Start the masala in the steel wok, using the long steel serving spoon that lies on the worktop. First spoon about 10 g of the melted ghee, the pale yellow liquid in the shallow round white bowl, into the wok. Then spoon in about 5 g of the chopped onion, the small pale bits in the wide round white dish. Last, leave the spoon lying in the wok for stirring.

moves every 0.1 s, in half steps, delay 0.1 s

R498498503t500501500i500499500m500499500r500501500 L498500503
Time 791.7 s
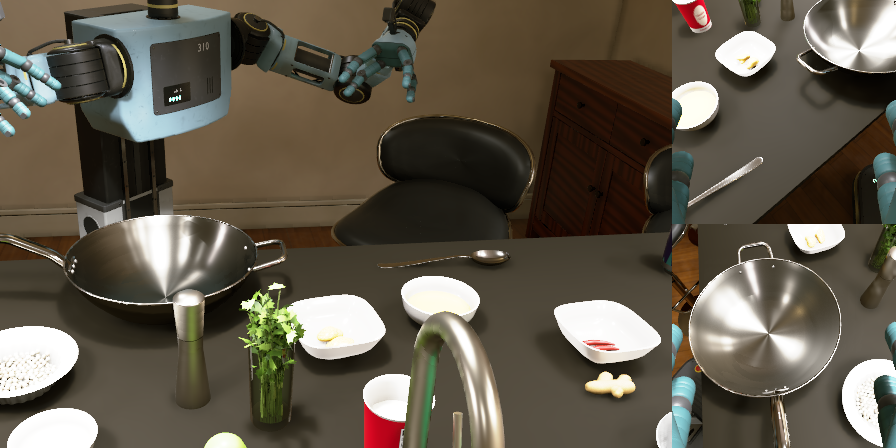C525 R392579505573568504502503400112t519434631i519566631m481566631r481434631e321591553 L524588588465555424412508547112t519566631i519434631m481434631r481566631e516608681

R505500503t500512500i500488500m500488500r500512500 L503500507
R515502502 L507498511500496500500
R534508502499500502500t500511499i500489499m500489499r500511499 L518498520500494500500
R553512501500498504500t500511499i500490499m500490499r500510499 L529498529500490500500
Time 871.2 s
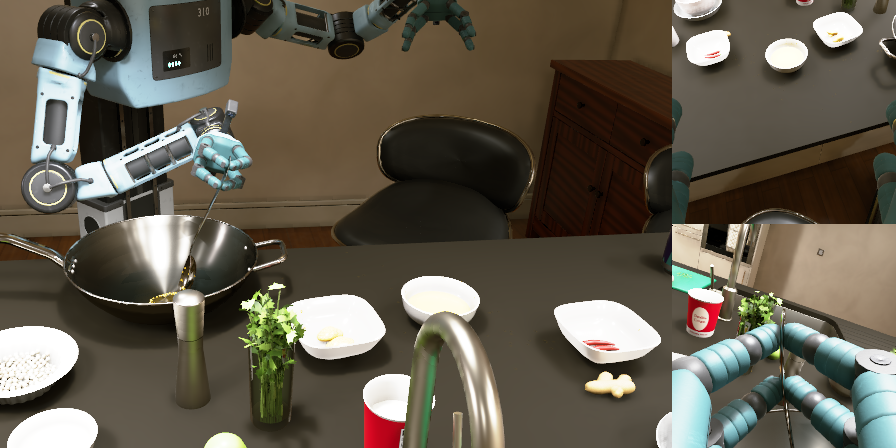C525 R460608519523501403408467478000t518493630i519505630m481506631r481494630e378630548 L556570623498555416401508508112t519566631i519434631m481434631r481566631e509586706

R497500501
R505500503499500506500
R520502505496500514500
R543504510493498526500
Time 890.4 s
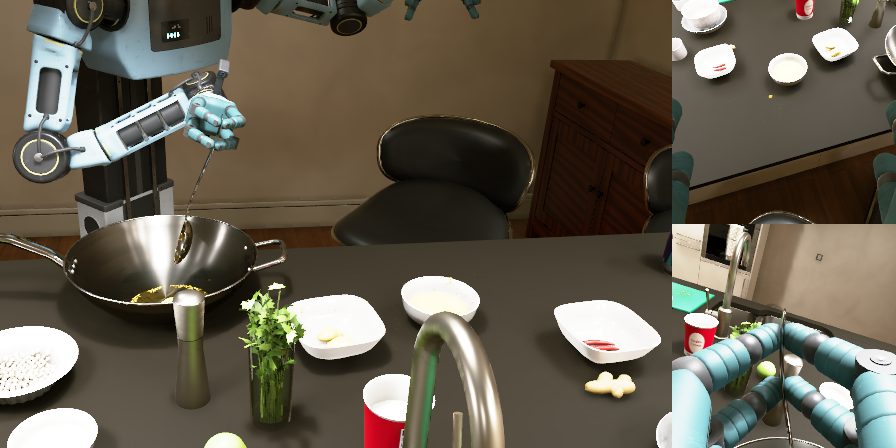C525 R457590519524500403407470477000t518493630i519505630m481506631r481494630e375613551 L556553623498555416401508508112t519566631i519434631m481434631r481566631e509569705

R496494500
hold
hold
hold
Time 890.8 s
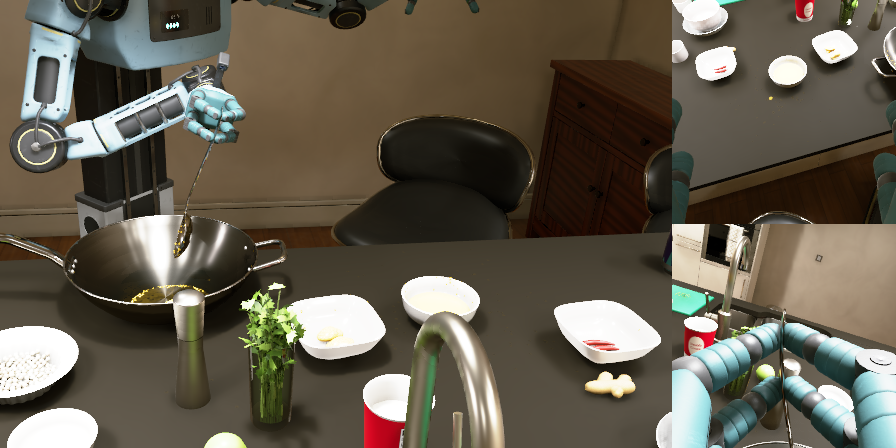C525 R457588519524500403407470477000t518493630i519505630m481506631r481494630e375612551 L556551623498555416401508508112t519566631i519434631m481434631r481566631e509568706

hold
hold
hold
R502500497500500504500
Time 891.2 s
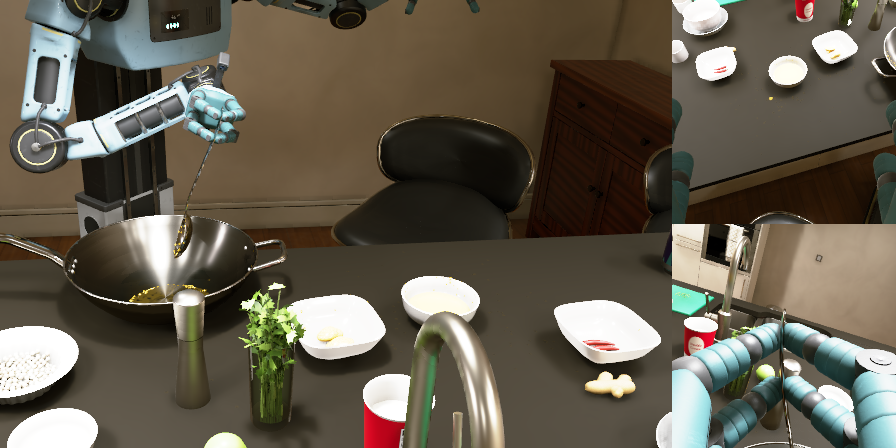C525 R457588519524500403407470477000t518493630i519505630m481506631r481494630e375612550 L556551623498555416401508508112t519566631i519434631m481434631r481566631e509568706

R511504493500498512500
R522508487498496522500
R532514482498494534500
R542526476499492548500
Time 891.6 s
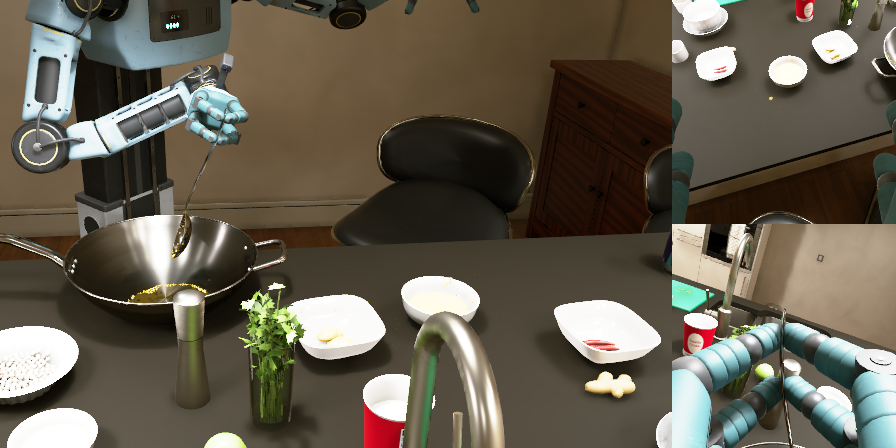C525 R460589518525501403410463476000t518493630i519505630m481506631r481494630e377612550 L556551623498555416401508508112t519566631i519434631m481434631r481566631e509568706

R549536473500490558500
R550554467500488570500e530492478
R545568464499486576500e524490472
R528578454503484576500e505486468
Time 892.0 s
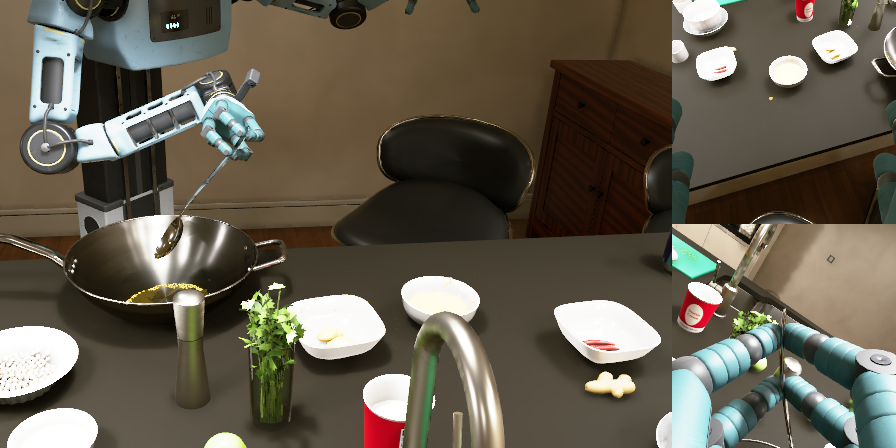C525 R467594514527509404424441473000t518493630i519505630m481506630r481494630e381612548 L556551623498555416401508508112t519566631i519434631m481434631r481566631e509568706

R505582445506484571500e488484465
R478574431512484561500e464476460
R456566422517486550500e445470455
R437552411521488536500e428458452
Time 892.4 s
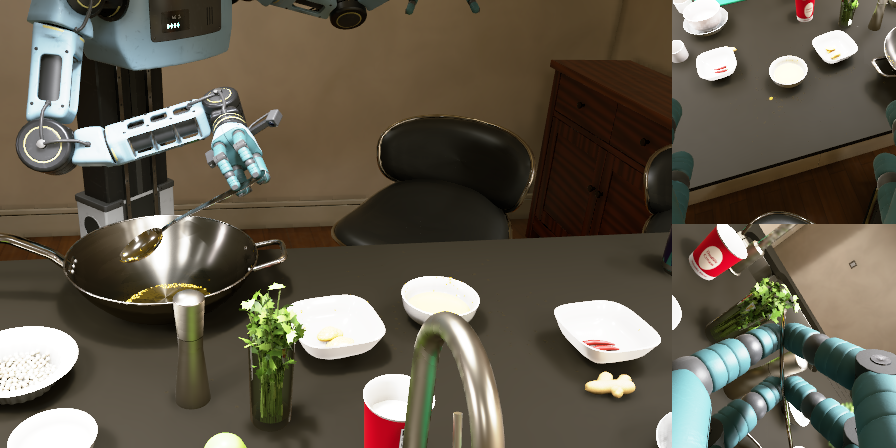C525 R469609504529525408459416465000t518493630i519505630m481506630r481494630e377608541 L556551623498555416401508508112t519566631i519434631m481434631r481566631e509568706

R425542404524490522500e415448451
R416534398526492511500e407438453
R414528399528494500500e404430458
R420526408526496495500e410430467
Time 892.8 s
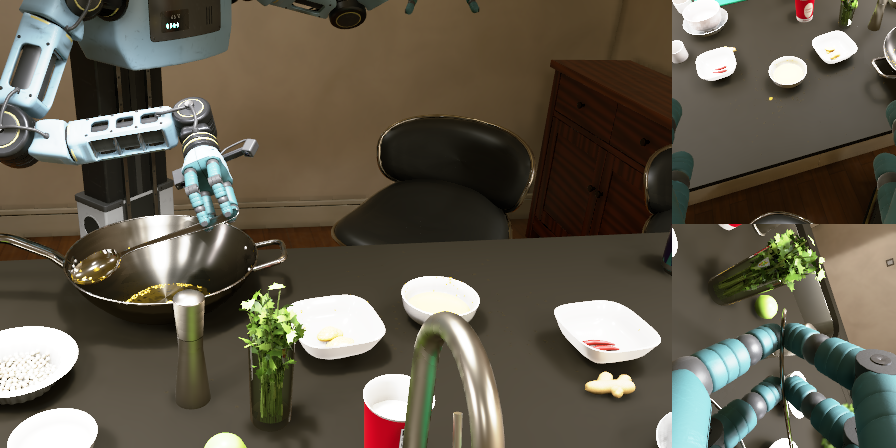C525 R457617489530540414472417452000t518493630i519505630m481506630r481493630e362599534 L556551623498555416401508508112t519566631i519434631m481434631r481566631e509568706

R427524419521498492500e424434475
R441522434517498491500
R452520448514498492500
R463516461
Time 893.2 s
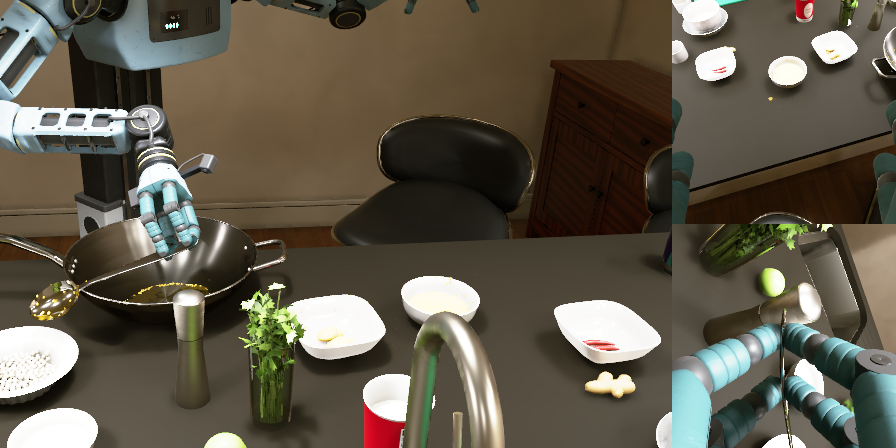C525 R446621476534549420469425441000t518493630i519505630m481506630r481493630e351589531 L555551622498555416401508508112t519566631i519434631m481434631r481566631e509568706

R472510474507500497500
R483506485
hold
hold
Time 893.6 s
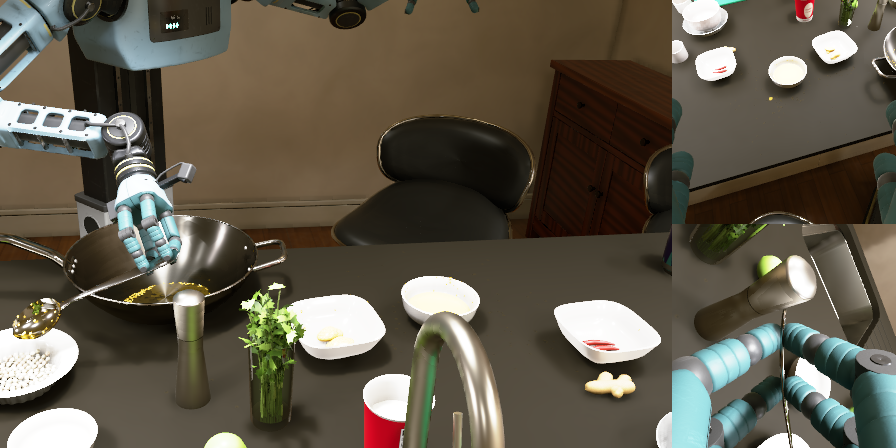C525 R442623472536551422468428438000t518493630i519505630m481506630r481494630e348587531 L555551622498555416401508508112t519566631i519434631m481434631r481566631e509568706

R497498501
hold
hold
hold
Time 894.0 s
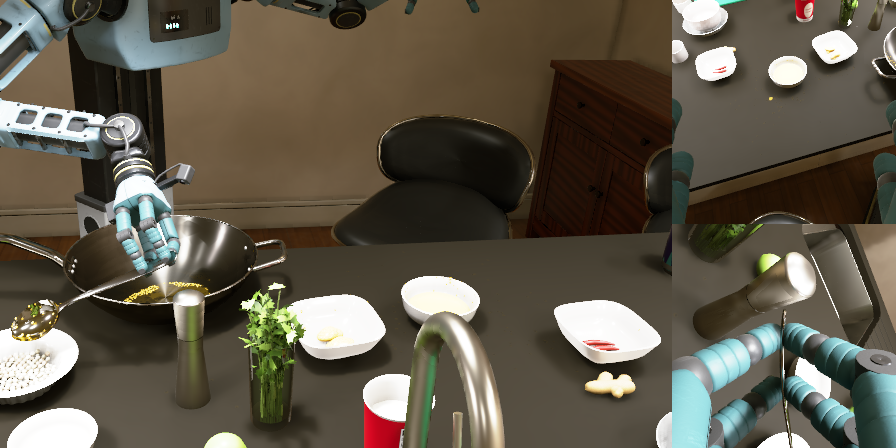C525 R442623472535551422468428438000t518493630i519505630m481506630r481494630e348587531 L556551622498555416401508508112t519566631i519434631m481434631r481566631e509568706

hold
hold
R497504498504500498500
R496508495508498498500
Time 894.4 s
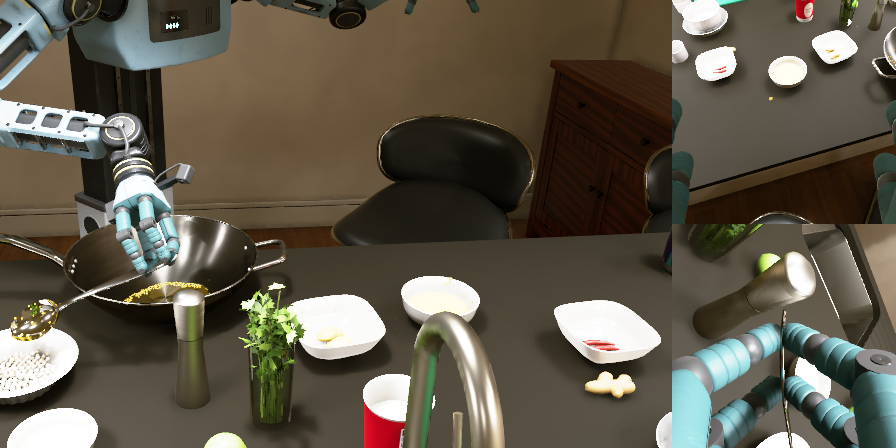C525 R442623472535551422468428438000t518493630i519505630m481506630r481494630e348587531 L556551622498555416401508508112t519566631i519434631m481434631r481566631e509568706

R495518490515496498500
R492526486518496497500
R492536486519496495500e497484489
R492540486517496494500e500490493
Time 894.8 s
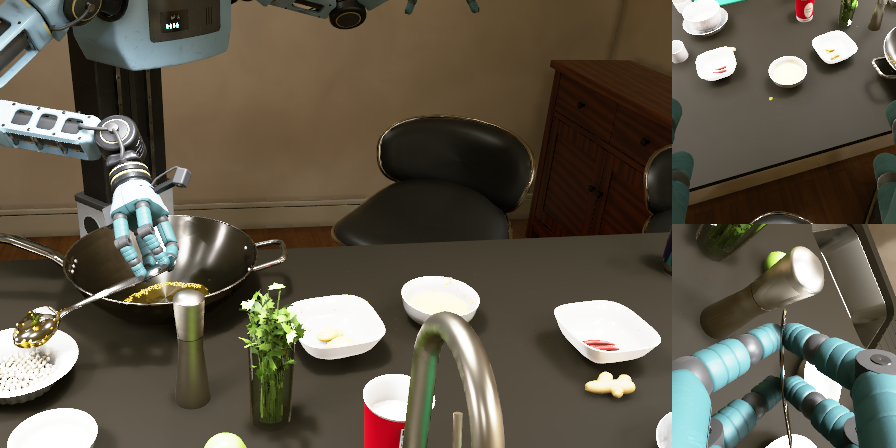C525 R442627470538556427467434432000t518493630i519505630m481506630r481494630e347585530 L556551622498555416401508508112t519566631i519434631m481434631r481566631e509568706

R495540490e502496497
R493538491507498500500e503506502
R491530492e503506502
R487524490
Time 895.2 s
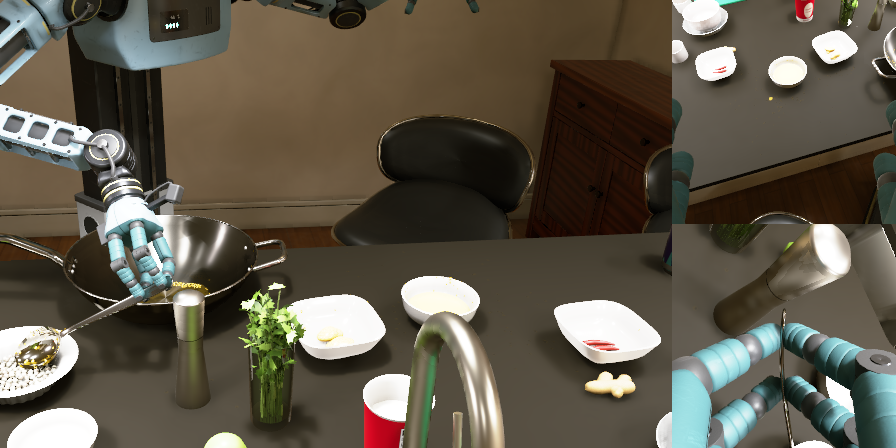C525 R441633468540560431467439428000t518493630i519505630m481506631r481494630e348585530 L555551622498555416401508508112t519566631i519434631m481434631r481566631e509568706

R483514485
R480508479
R478502475
R475502471
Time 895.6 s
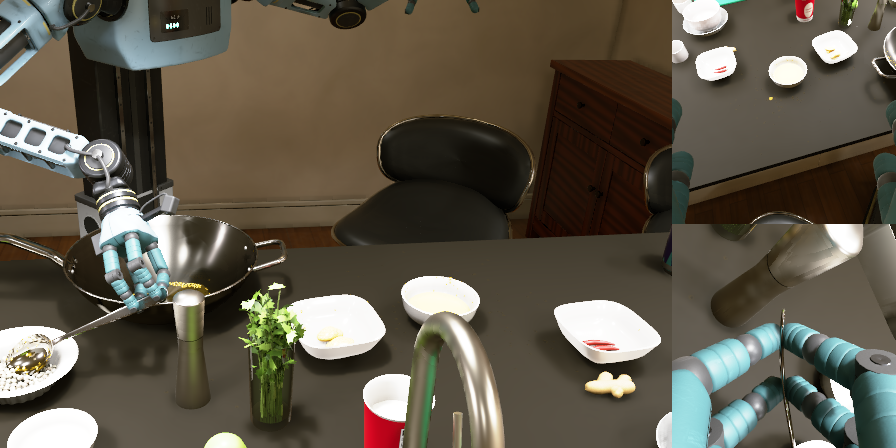C525 R439636466540561431468439428000t518493630i519505630m481506631r481494630e347584530 L556551623498555416401508508112t519566631i519434631m481434631r481566631e509568706

R478500475496502500500
R481502477491506499500
R487506483483510501500
R492508486476514502500
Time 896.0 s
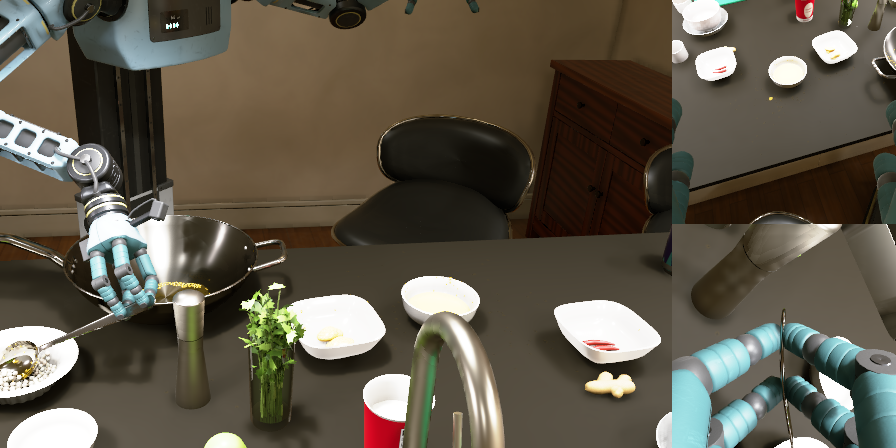C525 R436636462539560430467438429000t518493630i519505630m481506631r481494630e346584530 L556551622498555416401508508112t519566631i519434631m481434631r481566631e509568706

R495508490470518503500
R498506492466520503500e535564539
R500506493463522503500
R502502492462520505500m500473483r500529481
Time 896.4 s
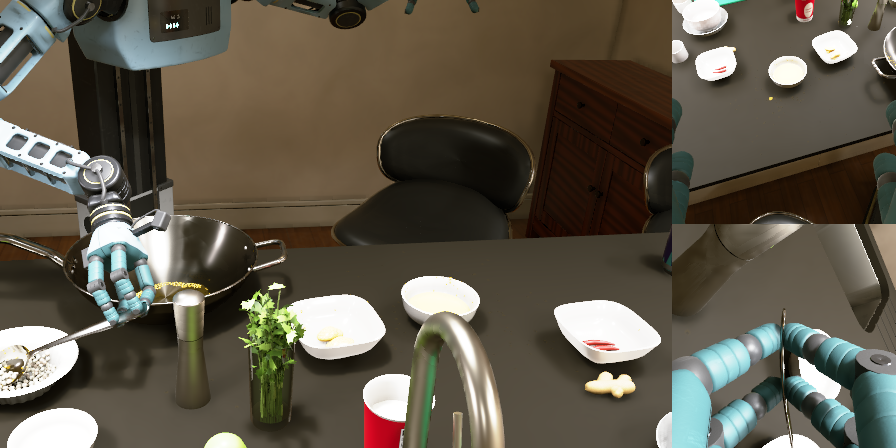C525 R435637459529548417462427444000t518493630i519505630m481506630r481494630e351595537 L556551622498555416401508508112t519566631i519434631m481434631r481566631e509567706

R505498496463520508500
R507492500463518511500
R511488504462514512500
R515482509463512515500i500472481r500530480
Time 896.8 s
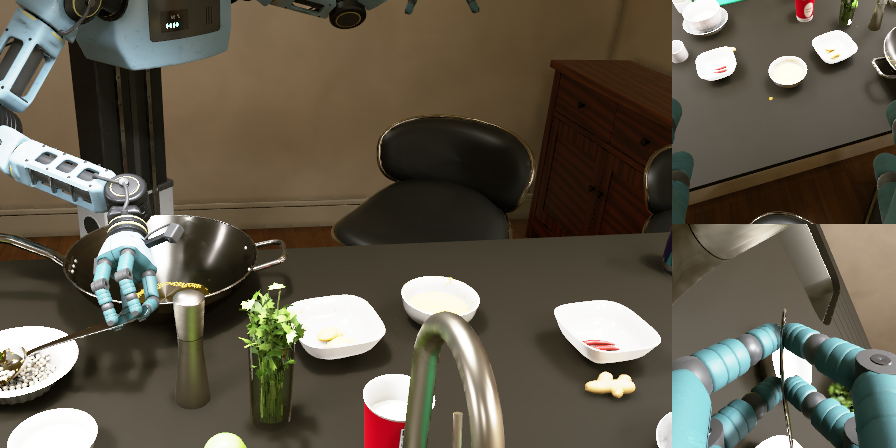C525 R435637458518531407460415464000t518493630i519505630m481506630r481494630e359603542 L556551622498555416401508508112t519566631i519434631m481434631r481566631e509567706

R519480516466508517500
R518478520467506520500
R518476525472502520500
R517474526473498521500
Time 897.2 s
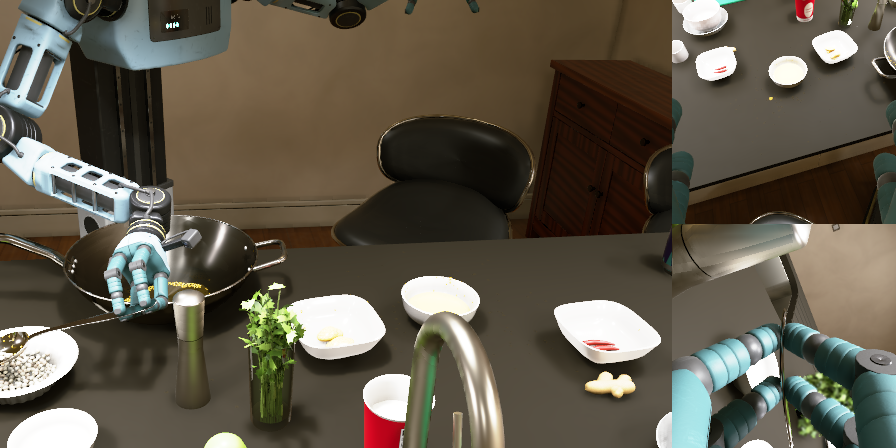C525 R438634460511515402468407483000t518493630i519505630m481506630r481494630e364606544 L556551622498555416401508508112t519566631i519434631m481434631r481566631e509567706

R515476530478494524500e506500494
R514476532480492525500e498496492
R510478530485492526500
R507478527486490527500
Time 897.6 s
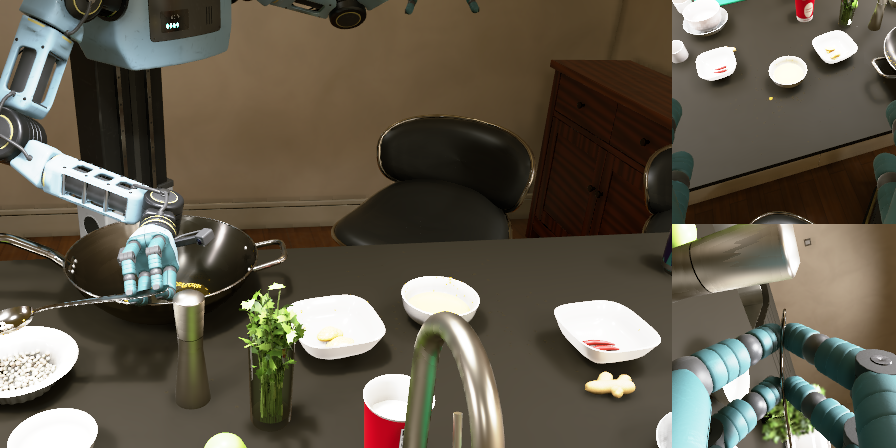C525 R441630465513504401481402493000t518493630i519505630m481506630r481494630e364606543 L556551623498555416401508508112t519566631i519434631m481434631r481566631e509568706

R503482523490490524500
R499484518493490524500
R497486512496494519500
R497490510496496514500
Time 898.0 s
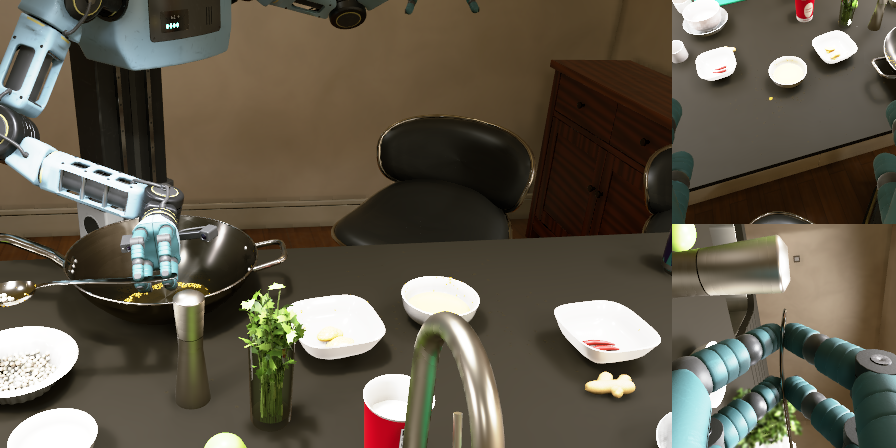C525 R442627468517501402494400498000t518493630i519505630m481506630r481494630e361604542 L556551623498555416401508508112t519566631i519434631m481434631r481566631e509568706

hold
R496496502
hold
hold
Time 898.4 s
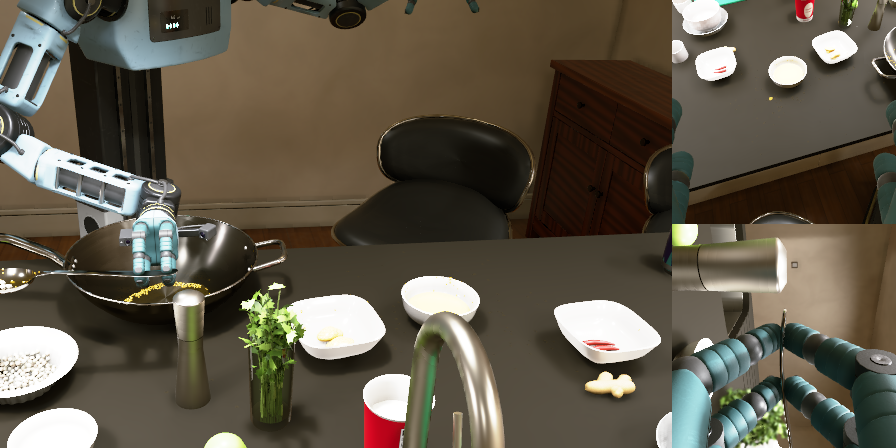C525 R442626469519501402499400499000t518493630i519505630m481506630r481494630e361604542 L556551622498555416401508508112t519566631i519434631m481434631r481566631e509568706

hold
hold
R501498505
R507498511
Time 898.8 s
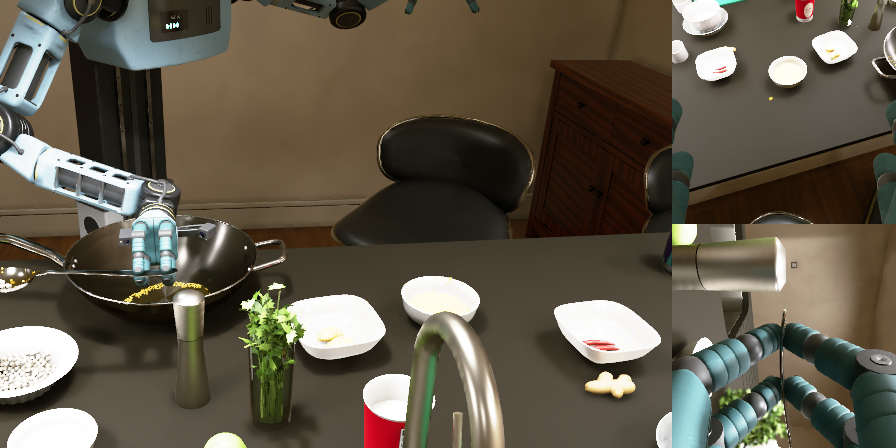C525 R442626469519501402499400499000t518493630i519505630m481506630r481494630e361604542 L556551622498555416401508508112t519566631i519434631m481434631r481566631e509568706

R514498520499500502500
R520498528
R530498539498500503500
R538498549496500502500
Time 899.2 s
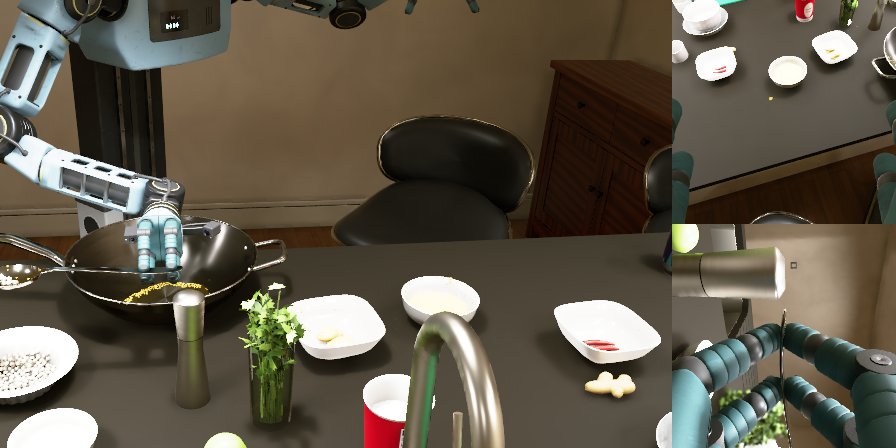C525 R445626472518501402499400499000t518493630i519505630m481506630r481494630e363605543 L556551622498555416401508508112t519566631i519434631m481434631r481566631e509568706

R547496561
R557496572496498502500
R564496583e557528530
R574496591497498501500e565528535
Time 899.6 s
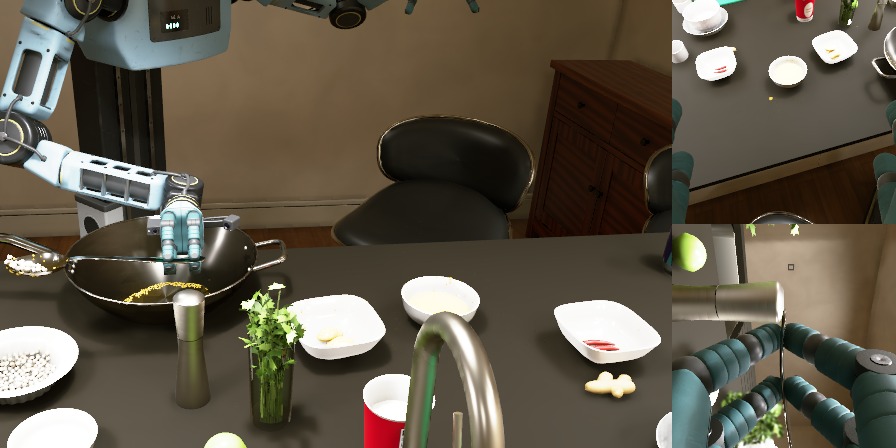C525 R453625481518499402500400501000t518493630i519505630m481506630r481494630e370610548 L556551622498555416401508508112t519566631i519434631m481434631r481566631e509568706

R578496596e572528539
R580498600497500498500e578526545
R580498600499500495500e581522548
R578498598501500494500e582516549
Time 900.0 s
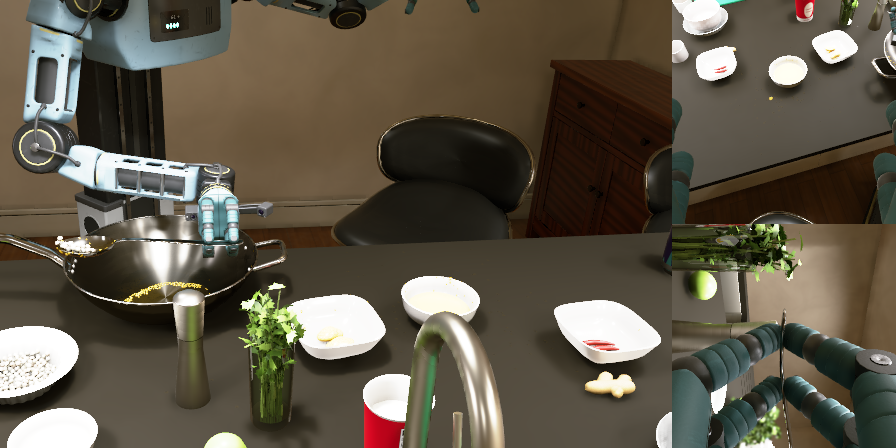C525 R464625494519498402500400502000t518493630i519505630m481506630r481494630e378613552 L556551623498555416401508508112t519566631i519434631m481434631r481566631e509568706

R575498592502498492500
R570500586502498492500
R560500575502498492500
R550502565504500493500
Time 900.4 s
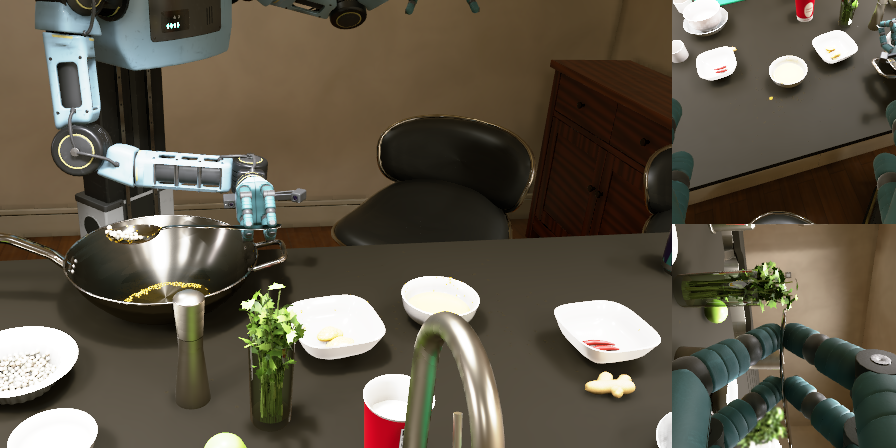C525 R479625511518498402495400501000t518493630i519505630m481506630r481494630e394615562 L556551623498555416401508508112t519566631i519434631m481434631r481566631e509568706

R539500551503500495500
R530502539503500495500
R520502528503498495500
R514502520
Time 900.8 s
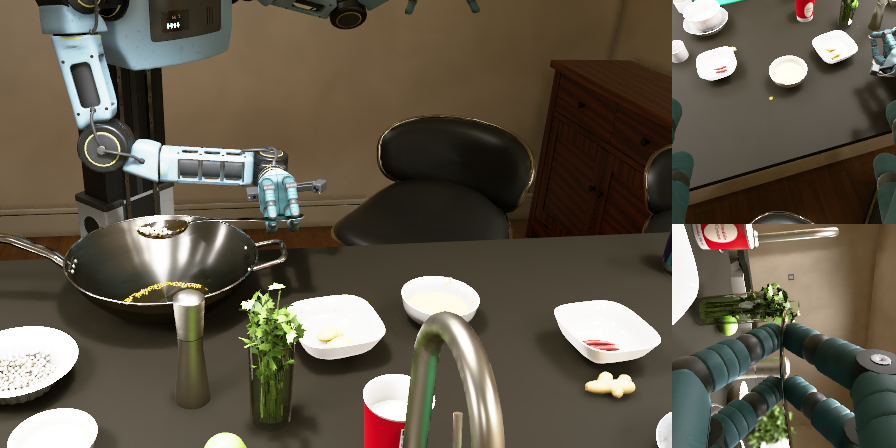C525 R486625519518499402492400500000t518493630i519505630m481506630r481494630e400615566 L556551623498555416401508508112t519566631i519434631m481434631r481566631e509567706

hold
R501498505
hold
hold
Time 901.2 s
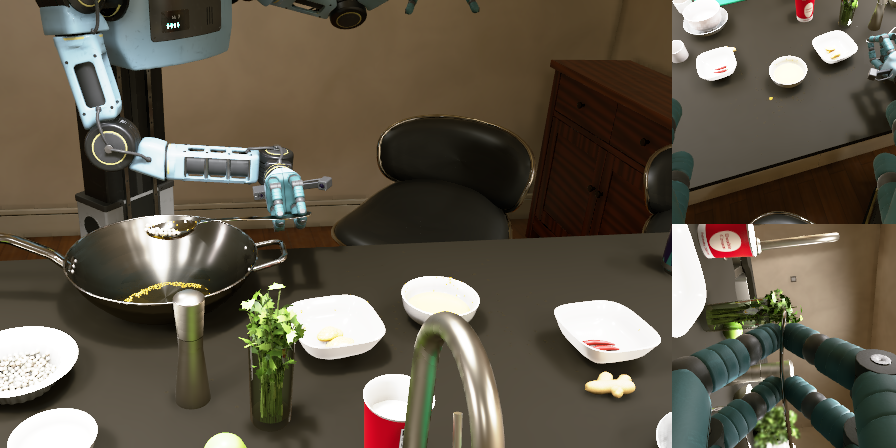C525 R487626521519499402490400499000t518493630i519505630m481506630r481494630e401615567 L556551623498555416401508508112t519566631i519434631m481434631r481566631e509568706

hold
R497500501502500497500
R498500503503500490500
R499498506509500482500
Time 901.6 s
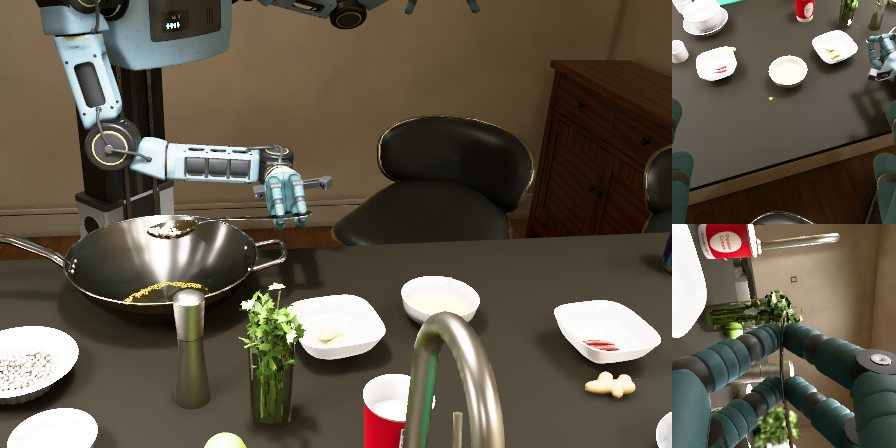C525 R487626521519500402489401498000t518493630i519505630m481506630r481494630e401615567 L556551623498555416401508508112t519566631i519434631m481434631r481566631e509568706

R498494508511500474500
R490488508515498460500
R480480507516498447500
R461464500517498433500
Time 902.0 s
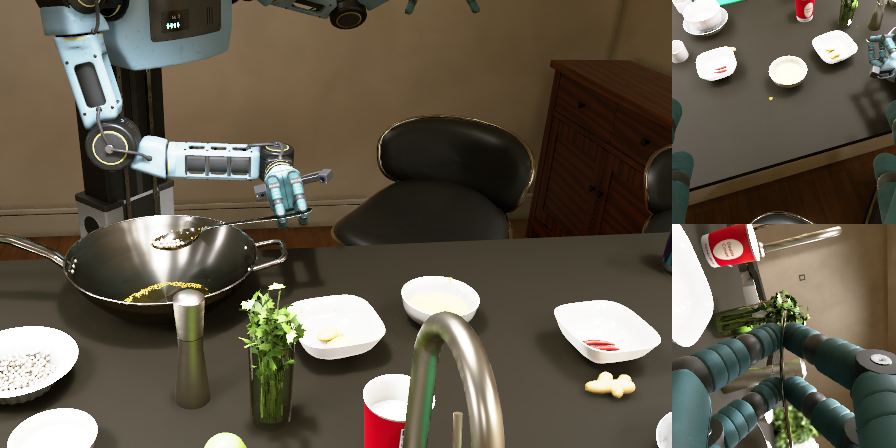C525 R487625523520503402473404492000t518493630i519505630m481506630r481494630e400615568 L556551623498555416401508508112t519566631i519434631m481434631r481566631e509568706

R441446493519500422500
R417428483519500414500
R395418477520502405500
R370414471519504399500
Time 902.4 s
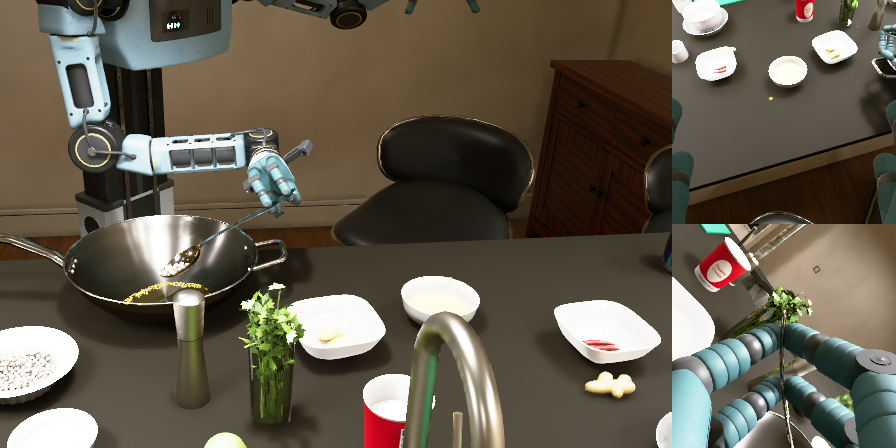C525 R478617522522504403436425483000t518493630i519505630m481506630r481494630e387617567 L556551623498555416401508508112t519566631i519434631m481434631r481566631e509568706

R355420469517506398500e370484476
R355436469516506407500e370474476
R367456474513506419500e381468477
R394476478509504438500
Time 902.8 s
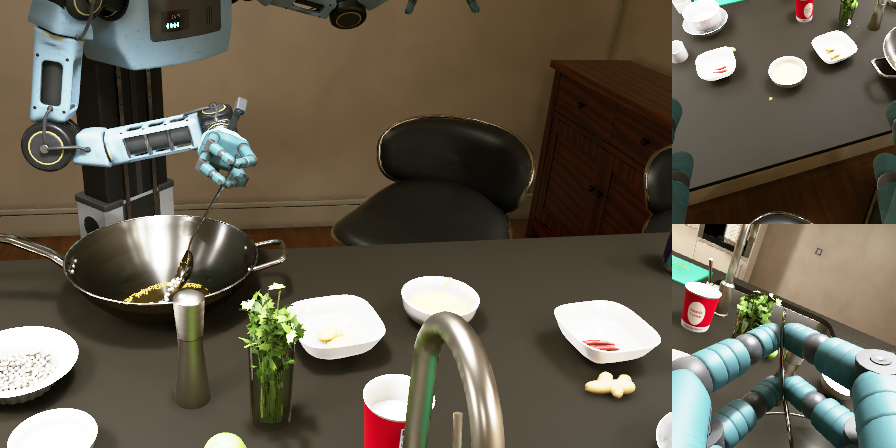C525 R456605518522502402407472479000t518493630i519505630m481506630r481494630e366613564 L556551623498555416401508508112t519566631i519434631m481434631r481566631e509567706

R423490484506504455500t500518490r500530479
R454496491504504474500
R475500494
hold
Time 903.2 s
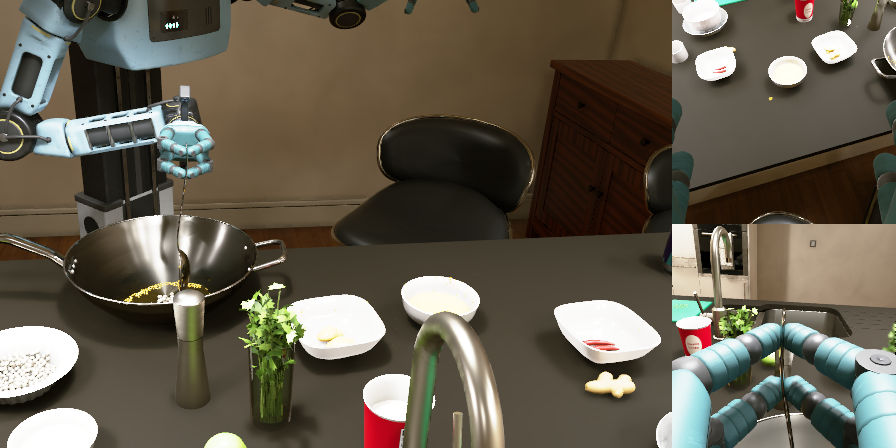C525 R444603515521500402402496479000t518493630i519505630m481506631r481494630e357610563 L556551623498555416401508508112t519566631i519434631m481434631r481566631e509568706

R494500499499502497500
hold
hold
R497500501
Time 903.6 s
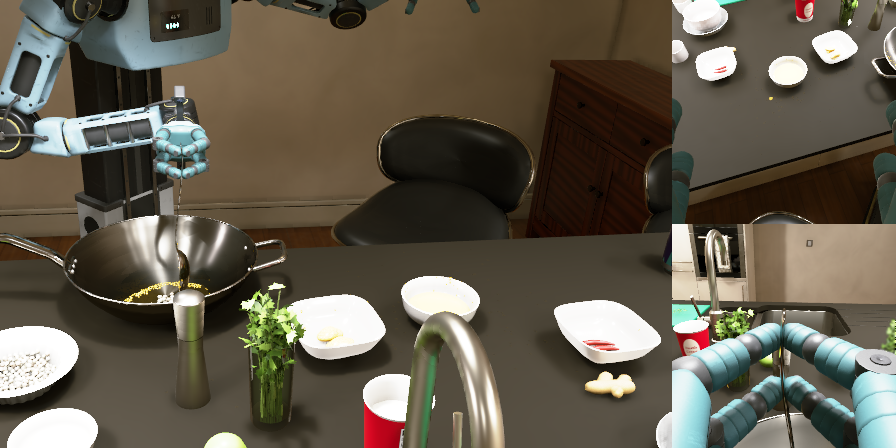C525 R444603515520500402402498480000t518493630i519505630m481506631r481494630e357610563 L556551623498555416401508508112t519566631i519434631m481434631r481566631e509568706

hold
hold
R509500508498496508500
R522502518493492515500
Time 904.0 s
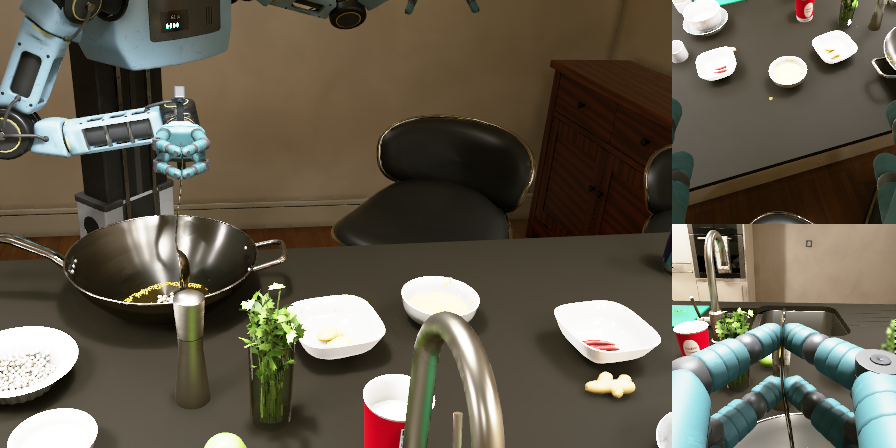C525 R444603515520500402402498480000t518493630i519505630m481506631r481494630e357610563 L556551623498555416401508508112t519566631i519434631m481434631r481566631e509568706

R543508537487484529500
R562516556480476544500
R579532578474466559500
R588550595469460570500
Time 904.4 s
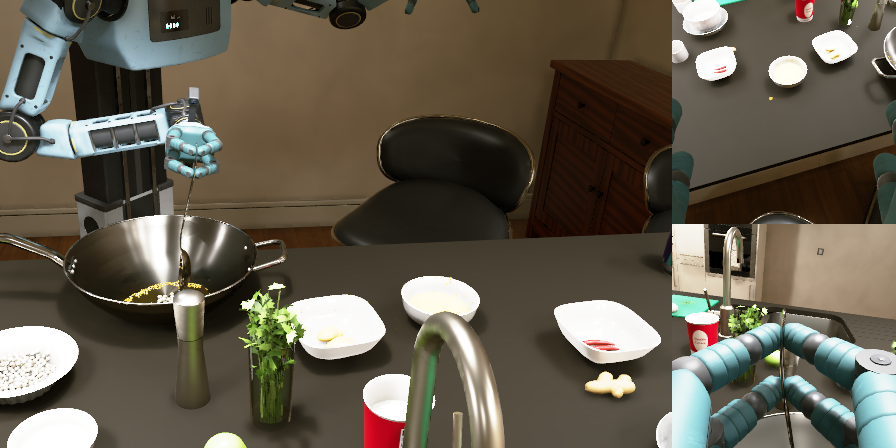C525 R452604521528497404406479473000t518493630i519505630m481506631r481494630e361612563 L556551623498555416401508508112t519566631i519434631m481434631r481566631e509568706

R585570607466456575500
R576584611465454577500
R557596607467456574500e514504499
R540600596469460568500
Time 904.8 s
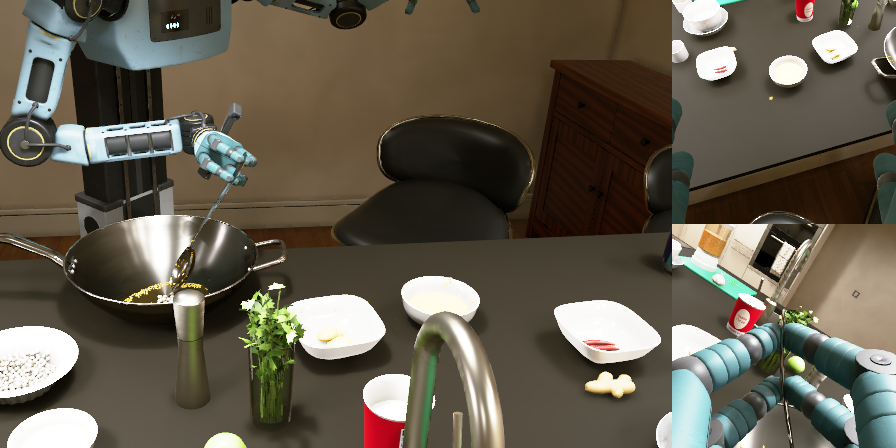C525 R465613536548497412426444462000t519493630i519505630m481506631r481494630e364613564 L556551623498555416401508508112t519566631i519434631m481434631r481566631e509568706

R525598575472470558500
R515590556477478547500
R509578536483486532500
R505564522489492522500
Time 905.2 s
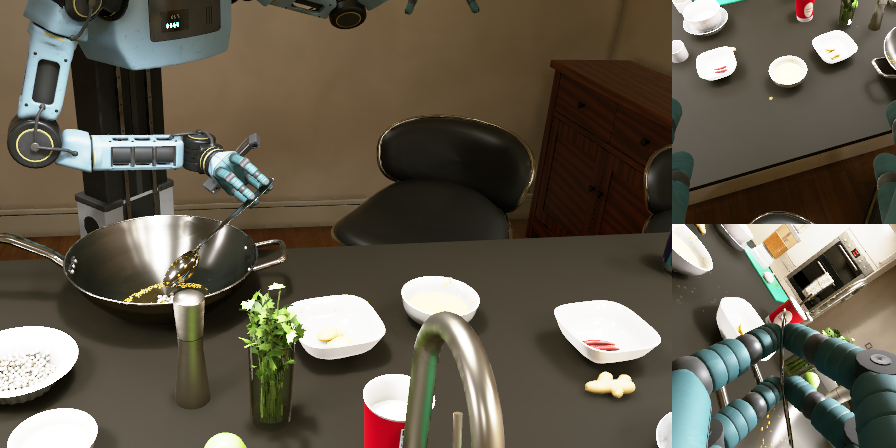C525 R472631550563503423460416463000t519493630i519505630m481506631r481494630e367614565 L556551623498555416401508508112t519566631i519434631m481434631r481566631e509568706

R503550511492496514500
R501536505495498509500
R499524502
R497516501
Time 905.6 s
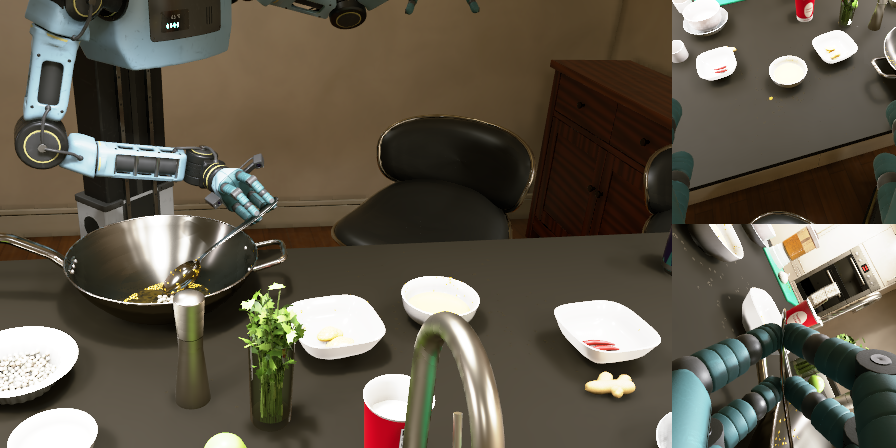C525 R473639552565505424467412466000t519493630i519505630m481506631r481494630e369614566 L556551623498555416401508508112t519566631i519434631m481434631r481566631e509568706

R497508501
hold
hold
hold
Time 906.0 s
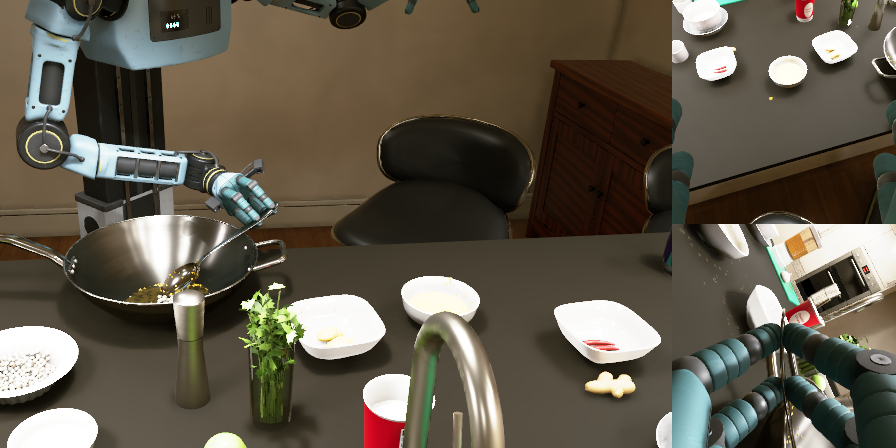C525 R473640552565505424468411467000t519493630i519505630m481506631r481494630e369615566 L556551623498555416401508508112t519566631i519434631m481434631r481566631e509568706

hold
hold
hold
hold
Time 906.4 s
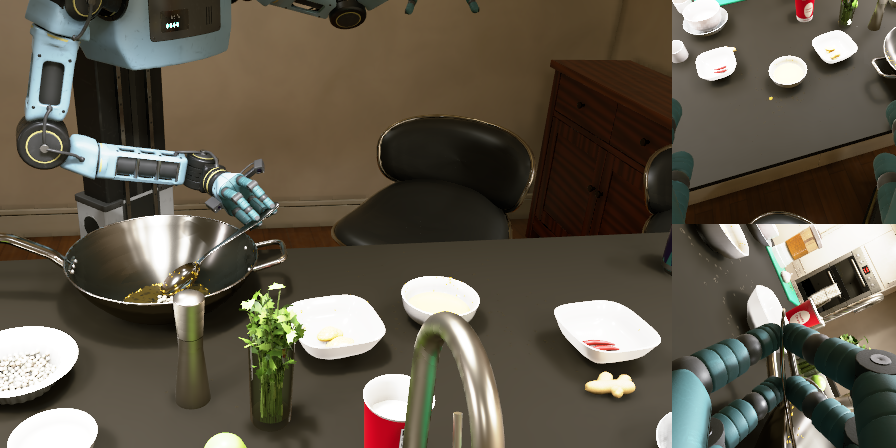C525 R473640552565505424468411467000t519493630i519505630m481507631r481494630e369615566 L556551623498555416401508508112t519566631i519434631m481434631r481566631e509568706

hold
Ri500473481r500529480
hold
hold
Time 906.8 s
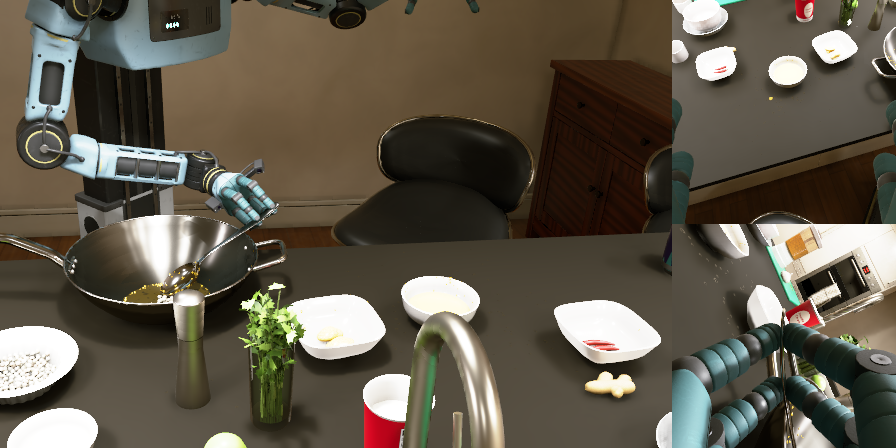C525 R473640552565505424468411467000t519493630i519505630m481507631r481494630e369615566 L556551623498555416401508508112t519566631i519434631m481434631r481566631e509568706

hold
hold
hold
hold
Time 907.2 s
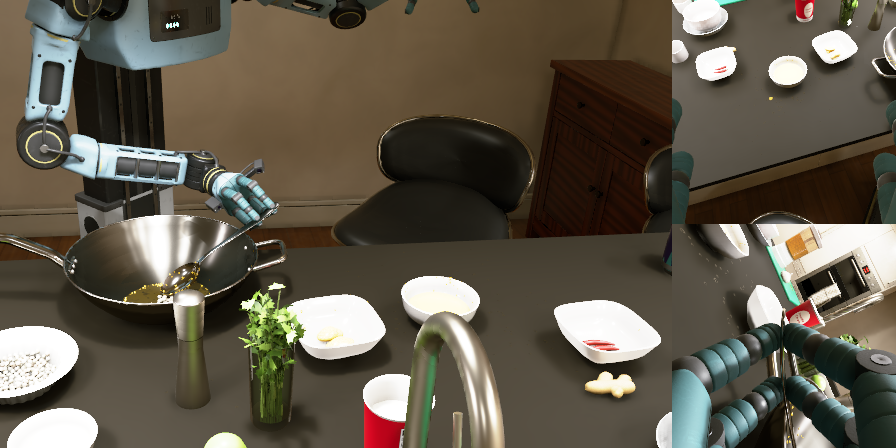C525 R473640552565505424468411467000t519493630i519505630m481507631r481494630e369615566 L556551623498555416401508508112t519566631i519434631m481434631r481566631e509568706

hold
hold
hold
hold
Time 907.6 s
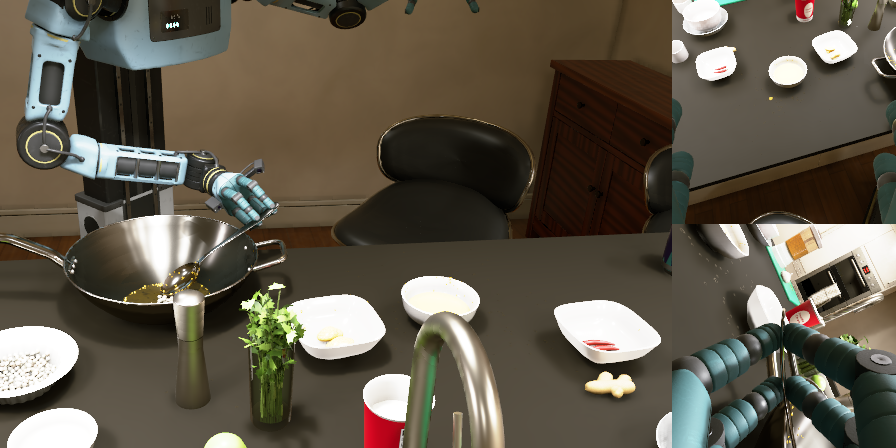C525 R473640552565505424468411467000t519493630i519505630m481507631r481494630e369615566 L556551623498555416401508508112t519566631i519434631m481434631r481566631e509568706

hold
hold
hold
hold
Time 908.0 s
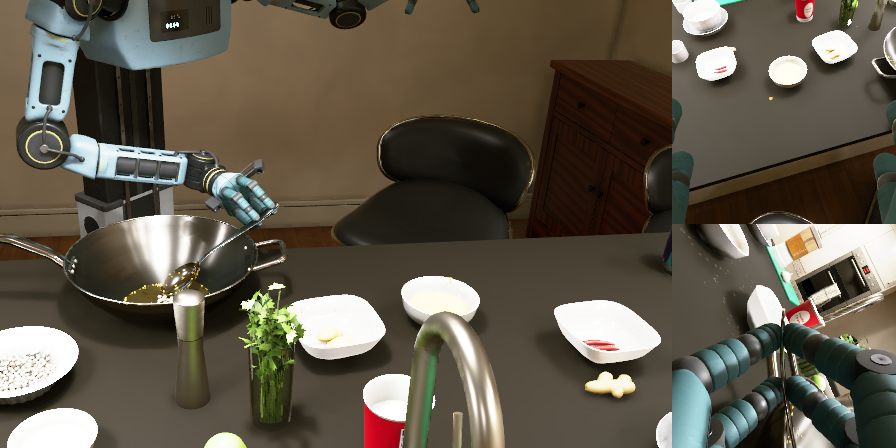C525 R473640552565505424468411467000t519493630i519505630m481507631r481494630e369615566 L556551623498555416401508508112t519566631i519434631m481434631r481566631e509568706

hold
hold
hold
hold
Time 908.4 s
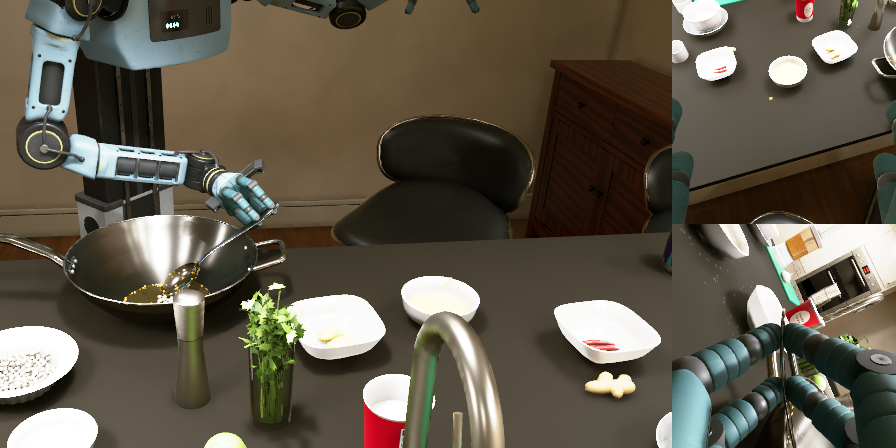C525 R473640552565505424468411467000t519493630i519505630m481507631r481494630e369615566 L556551623498555416401508508112t519566631i519434631m481434631r481566631e509568706

hold
hold
hold
hold
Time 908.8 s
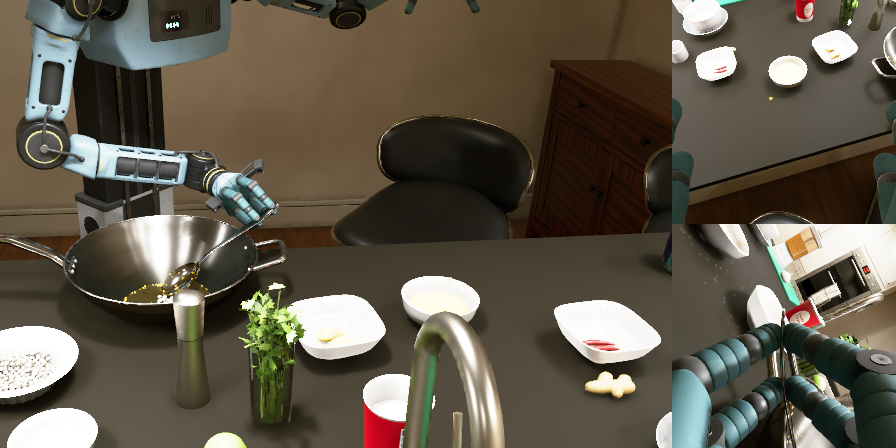C525 R473640552565505424468411467000t519493630i519505630m481507631r481494630e369615566 L556551623498555416401508508112t519566631i519434631m481434631r481566631e509568706

hold
hold
hold
hold
